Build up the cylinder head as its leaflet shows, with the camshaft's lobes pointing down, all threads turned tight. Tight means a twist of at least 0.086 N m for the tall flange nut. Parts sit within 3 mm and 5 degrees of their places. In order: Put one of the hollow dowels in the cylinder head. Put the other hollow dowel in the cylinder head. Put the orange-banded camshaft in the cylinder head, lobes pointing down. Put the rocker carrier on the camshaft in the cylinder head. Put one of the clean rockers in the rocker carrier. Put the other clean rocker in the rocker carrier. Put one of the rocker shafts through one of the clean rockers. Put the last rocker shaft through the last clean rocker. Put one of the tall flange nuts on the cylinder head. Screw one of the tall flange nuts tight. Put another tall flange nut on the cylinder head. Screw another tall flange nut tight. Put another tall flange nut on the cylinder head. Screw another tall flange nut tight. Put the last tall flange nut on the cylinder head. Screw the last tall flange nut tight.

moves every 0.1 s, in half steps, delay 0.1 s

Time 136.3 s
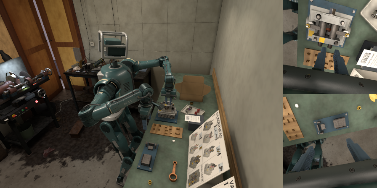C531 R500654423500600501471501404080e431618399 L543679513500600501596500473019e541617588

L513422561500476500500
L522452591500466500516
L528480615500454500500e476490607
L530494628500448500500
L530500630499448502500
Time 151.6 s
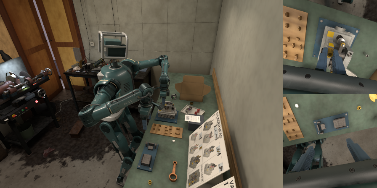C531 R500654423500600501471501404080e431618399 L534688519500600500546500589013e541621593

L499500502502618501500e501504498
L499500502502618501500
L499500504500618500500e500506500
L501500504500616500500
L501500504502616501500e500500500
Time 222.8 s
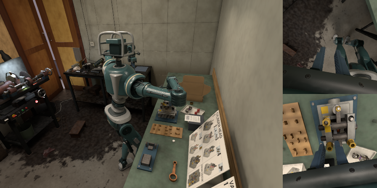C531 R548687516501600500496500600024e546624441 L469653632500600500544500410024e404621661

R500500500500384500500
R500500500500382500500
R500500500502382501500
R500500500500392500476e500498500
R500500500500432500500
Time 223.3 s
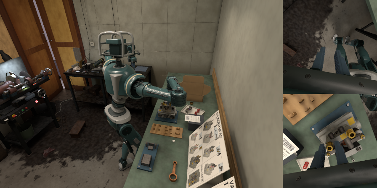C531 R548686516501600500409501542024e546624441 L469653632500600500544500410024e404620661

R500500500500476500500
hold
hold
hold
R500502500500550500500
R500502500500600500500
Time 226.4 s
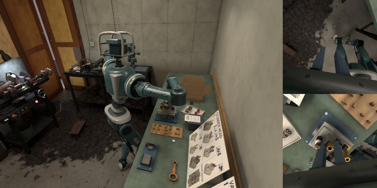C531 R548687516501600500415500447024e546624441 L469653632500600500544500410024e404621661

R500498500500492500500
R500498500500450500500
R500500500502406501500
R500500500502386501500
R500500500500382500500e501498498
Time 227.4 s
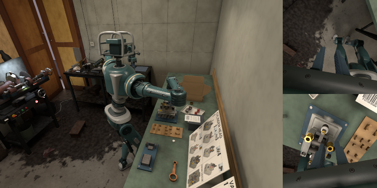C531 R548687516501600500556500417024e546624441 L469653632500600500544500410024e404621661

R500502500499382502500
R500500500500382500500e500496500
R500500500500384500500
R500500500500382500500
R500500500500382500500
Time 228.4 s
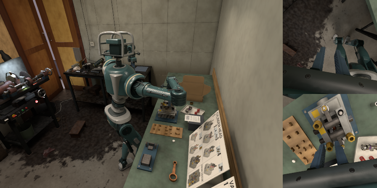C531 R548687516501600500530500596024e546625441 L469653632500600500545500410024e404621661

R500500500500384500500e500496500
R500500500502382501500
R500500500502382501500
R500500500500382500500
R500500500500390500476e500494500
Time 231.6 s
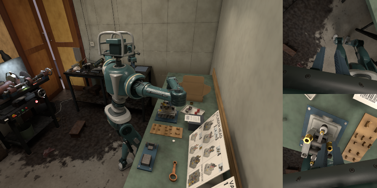C531 R548687516501600500508500400013e546624441 L469653632500600500544500410024e404621661

R502502501498618499500
R502502501498616499500
R502502501498610499511
R502500501498568499500e502494501
hold
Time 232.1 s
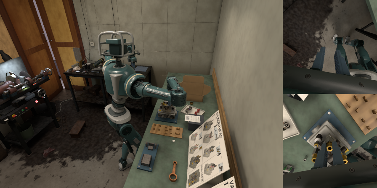C531 R548687516500600501417501444013e546624441 L469653632500600500544500410024e404620661

hold
R500500500500500500500
hold
R500500500498492499500
R500500500498450499500
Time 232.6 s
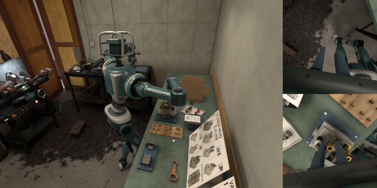C531 R548687516501600501415501447024e546624441 L469653632500600500544500410024e404620661

R500500500500406500500
R500500500502386501500
R500500500500382500500e500496500
R500500500500382500500
R500500500500382500500
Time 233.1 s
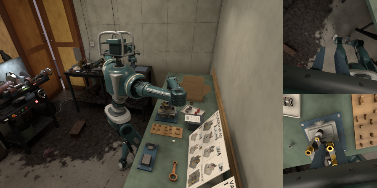C531 R548687516501600500492500400024e546624441 L469653632500600500544500410024e404620661

R501500498499382502500
R500500500499384502500e501494498
R500500500500384500500
R500500500500382500500
R500500500500382500500
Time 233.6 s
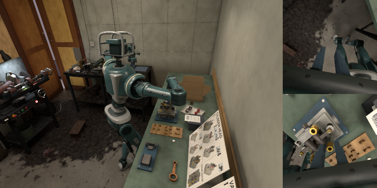C531 R548687516501600500591499460024e546624441 L469653632500600500544500410024e404621661

R500500500502382501500
R500500500500382500500e500496500
R500500500500382500500
R500500500500382500500
R500500500500384500500
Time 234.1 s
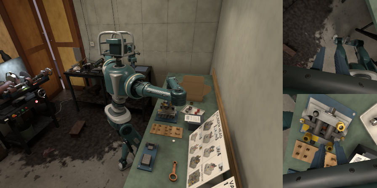C531 R548687516501600500576499566024e546625441 L469653632500600500544500410024e404620661

R500500500500384500500e500498500
R500500500500384500500
R500500500500382500500
R500500500499382502500e501498498
R500500500499382502500
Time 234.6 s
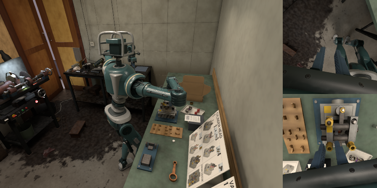C531 R548687516501600500485500599024e546624441 L469653632500600500544500410024e404620661

R500500500500382500500
R500500500500382500500
R500500500502390501476e498498499
R500500500502432501500
R500500500500478500500
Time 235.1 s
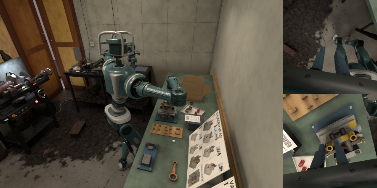C531 R548687516501600500407501536016e546624441 L469653632500600500544500410024e404620661

hold
hold
hold
R500500500500550500500
R500502500500600500500
R500502500500616500500e499498502
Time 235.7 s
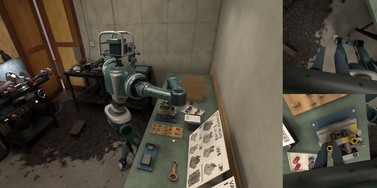C531 R548687516501600500424500565013e546625441 L469653632500600500544500410024e404620661

R500502500500616500500
R498502499498616499500
R498502499498618499500
R498502499500618500500e499496502
R498502501500618500500
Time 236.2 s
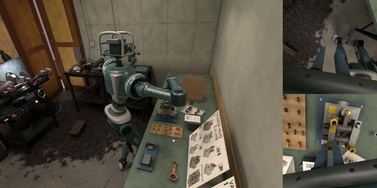C531 R548687516501600501526499597013e546624441 L469653632500600500544500410024e404620661

R499502502498616499500
R499502502500618500500
R499502502500618500500
R499502502500616500500e501496504
R499502502500618500500
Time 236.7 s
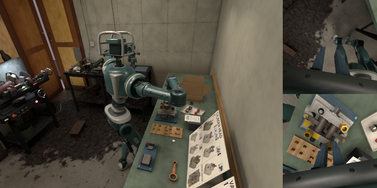C531 R548687516501600500595499530013e546624441 L469653632500600500544500410024e404620661

R499502502500618500500
R499502502500618500500
R499502502498616499500e503494503
R501502502498616499500
R501502502500618500500
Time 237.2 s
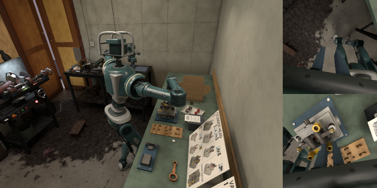C531 R548687516501600500568499427013e546624441 L469653632500600500545500410024e404620661

R501502502500618500500
R502502501500618500500e499496502
R502502501500618500500
R502502501498618499500
R502502501498618499500
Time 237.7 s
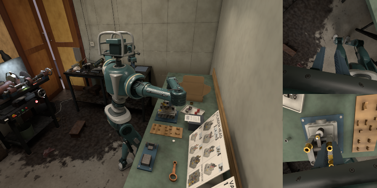C531 R548687516501600501463501407013e546624441 L469653632500600500544500410024e404620661

R502502501498608499511
R502502501498568499500
R500500500
hold
R500498500501492498500
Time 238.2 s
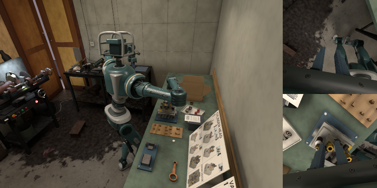C531 R548688516500600500415500447024e546625441 L469653632500600500545500410024e404620661

R500500500500450500500e500494500
R500500500500406500500
R500500500502386501500
R500500500501382502500e499500498
R500500500500382500500
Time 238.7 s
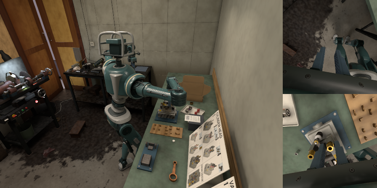C531 R548687516501600501470501405024e546625441 L469653632500600500544500410024e404620661

R500500500500382500500
R500500500500382500500e500498500
R500500500500384500500
R500500500500384500500
R500500500500382500500
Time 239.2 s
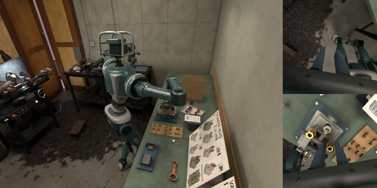C531 R548687516501600500573499431024e546625441 L469653632500600500544500410024e404620661

R500500500500382500500e500498500
R500500500500382500500
R500500500500382500500
R500500500499384502500e500494500
R500500500500384500500
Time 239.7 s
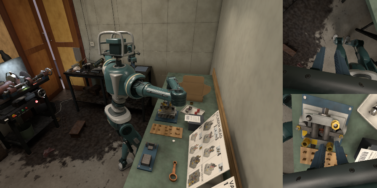C531 R548687516501600500593499537024e546624441 L469653632500600500544500410024e404621661

R500500500500382500500
R500500500500382500500
R500500500500384500500
R500500500500384500500e500494500
R500500500500382500500
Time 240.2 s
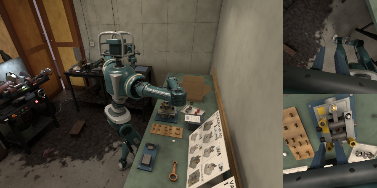C531 R548687516501600500508500600024e546624441 L469653632500600500545500410024e404621661

R500500500500382500500
R500500500499382502500
R500500500501382502500
R500500500502390501476e498498499
R501500498500432500500
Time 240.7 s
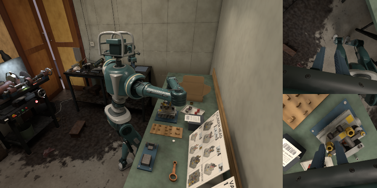C531 R548687516500600500414500551024e546625441 L469653632500600500544500410024e404620661

R500500500500476500500
hold
hold
hold
R500500500500546500500
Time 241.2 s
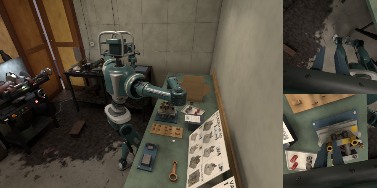C531 R548687516501600500405501532013e546624441 L469653632500600500544500410024e404620661

R500502500500592500500
R500502500500606500500
R500502500500606500500e499498502
R500502500498606499500
R500502500498606499500
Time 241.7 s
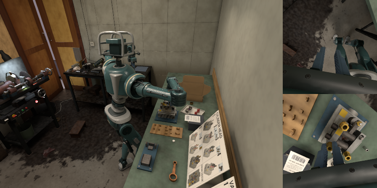C531 R548687516501600500471500596013e546624441 L469653632500600500545500410024e404620661

R500502500500606500500
R500502500500606500500e499498502
R500502500498606499500
R500502500498606499500
R499502502498606499500
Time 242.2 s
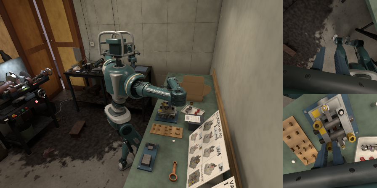C531 R548687516501600501566499575013e546625441 L469653632500600500544500410024e404620661

R499502502498606499500e502492501
R500502500498606499500
R500502500498606499500
R499502502500606500500
R499502502500606500500
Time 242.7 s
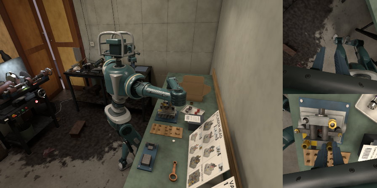C531 R548687516501600500596499473013e546625441 L469653632500600500545500410024e404621661

R499502502500606500500
R500502500500606500500e499496502
R500502500500606500500
R500502500498604499500
R500502500498594499500
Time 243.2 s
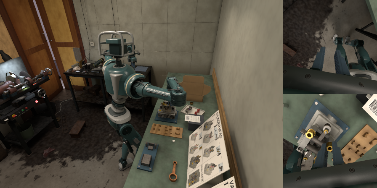C531 R548687516501600500530500405013e546625441 L469653632500600500544500410024e404620661

R500500500500582500500
R500500500500568500500
R500500500500552500500e499492502
R500500500500530500500
R500500500500512500500
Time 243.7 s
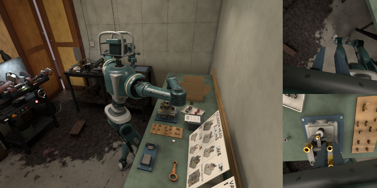C531 R548687516501600501485501401013e546624441 L469653632500600500545500410024e404621661

hold
hold
R500500500498548499500
R500500500498588499500
R502500501500564500500
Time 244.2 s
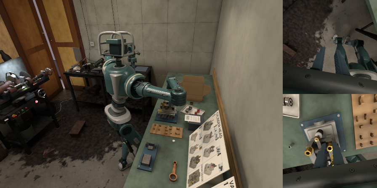C531 R548687516501600500453500412015e546624441 L469653632500600500544500410024e404620661

R502500501500524500500
hold
hold
R500500500500502500510
R500500500500502500509
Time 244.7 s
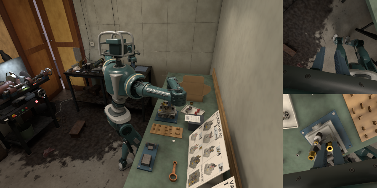C531 R548687516501600500444501417020e546624441 L469653632500600500544500410024e404620661

hold
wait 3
R500494500
R500458500
R502422499
R512408493499502498500
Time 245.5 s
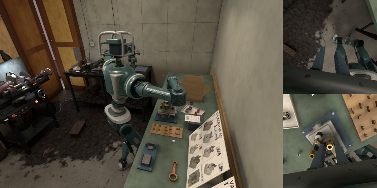C531 R548681516501600500444501417024e545623440 L469653632500600500544500410024e404620661

R527416482499506498500
R551448462497512497500
R575482443495518497512
R595498430495522495500
R605500422493524494500
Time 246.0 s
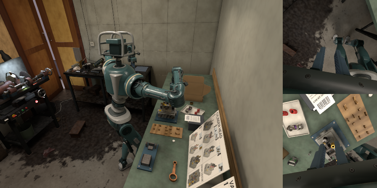C531 R562666506504600498435501424029e540625435 L469653632500600500544500410024e404620661

R609502417491524494500
R611502418492524492500
R611504416492524492500
R611512416489524493500e508490510
R609532417489524493500e516486517
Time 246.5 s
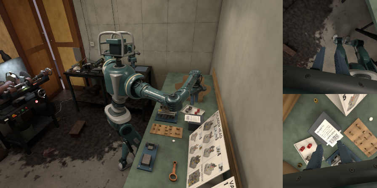C531 R592667483507599491419500441036e539626434 L469653632500600500544500410024e404620661

R606552419491524494500
R593578429491520494500
R575600443493516494500
R549610463495512497500
R526610480497506497500
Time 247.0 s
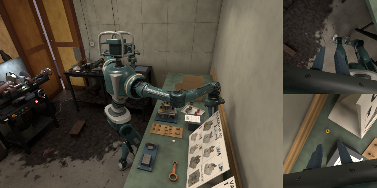C531 R617686465508598482409500458036e546626442 L469653632500600500544500410024e404621661

R510604492e518516519
R502592499e516512519
R500566500
R500540500
R500518500
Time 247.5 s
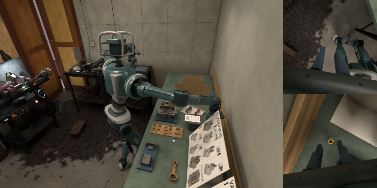C531 R619710463508598481409500459036e550630446 L469653632500600500544500410024e404621661

hold
hold
hold
R500506500
R501516498
R501526498
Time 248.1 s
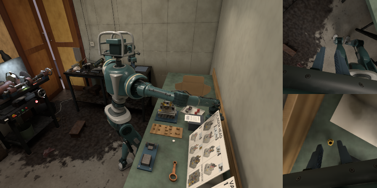C531 R619712463509598481409500459036e550630446 L469653632500600500544500410024e404621661

R500534500
R500532500e504518507
R500524500
R500512500
R500504500
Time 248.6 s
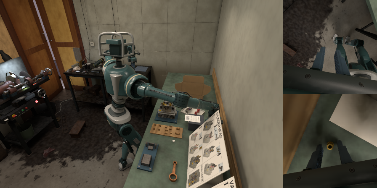C531 R619720463509598481409500459036e551634448 L469653632500600500544500410024e404621661

hold
hold
hold
R500500500500500500464
hold
hold
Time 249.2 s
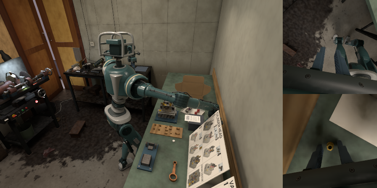C531 R619720463509598481409500459027e551634448 L469653632500600500544500410024e404621661

hold
hold
hold
R500494500
R500482500
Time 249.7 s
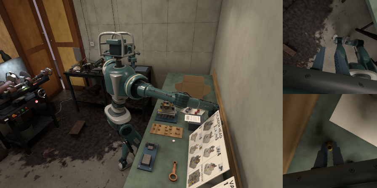C531 R619720463509598481409500459013e551634448 L469653632500600500544500410024e404621661

R499460502
R499434502
R500414500
R500398500
R500390500
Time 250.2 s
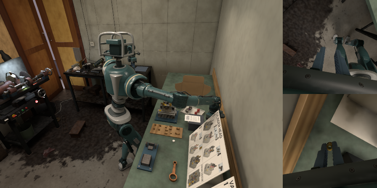C531 R619700463509598482409501459013e547629443 L469653632500600500545500410024e404621661

R502390501e492476492
R502390501e498470499
R502390501
R499402504498494501500
R495420511498482501500
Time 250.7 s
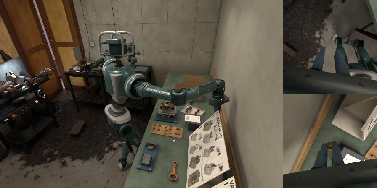C531 R619670463509598481410500457013e546623442 L469653632500600500544500410024e404620661

R489444524500464500500
R484468537500444500500
R479488546500428500500
R475498554502418501500
R473500557501412502500
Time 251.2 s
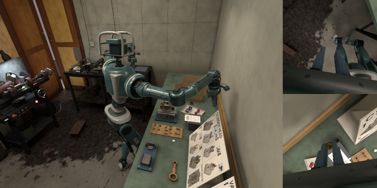C531 R614661474518598489447500415013e543623438 L469653632500600500544500410024e404620661

R470500558501410502500
R470502560501410502500
R470502560502410501500e491496494
R470500558502408501500
R468498558500410500500
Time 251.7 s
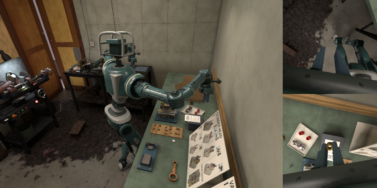C531 R604661492520598508539500408013e541624436 L469653632500600500544500410024e404620661

R466502559499410502500
R466502559499408502500
R466500557502408501500
R465500555502410501500
R463498552502410501500
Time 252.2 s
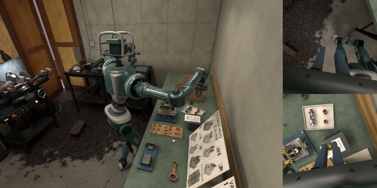C531 R595661506508598519593500463013e544623439 L469653632500600500544500410024e404620661

R460500549499410502500e517488521
R456500542500410500500e515484521
R450498534502410501500
R443498528502410501500
R440500523500410500500
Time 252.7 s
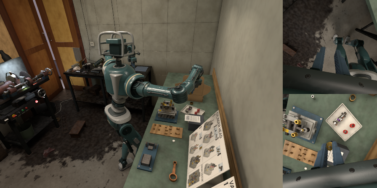C531 R582661517491598518588500547013e548620444 L469653632500600500544500410024e404620661

R441502522499410502500
R441500522501410502500e513486522
R441500522502410501500
R441498520500408500500
R443500520499410502500
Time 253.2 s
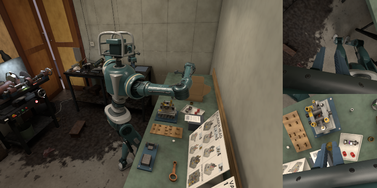C531 R565661523480598504520500598013e552618451 L469653632500600500545500410024e404621661

R445500521501410502500
R445500521502410501500e516486533
R445502521502410501500e517486538
R445516521499410502500e519492538
R445540519499410502500e520502542
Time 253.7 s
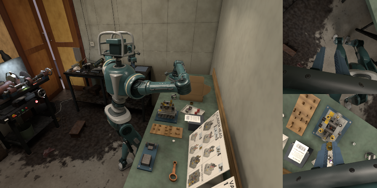C531 R550663529484598487438501579013e557615461 L469653632500600500544500410024e404620661

R452562518501416502500e519512544
R458580518502428501500e519524544
R467576514502446501500e516524535
R479554509502466501500
R489530503502482501500
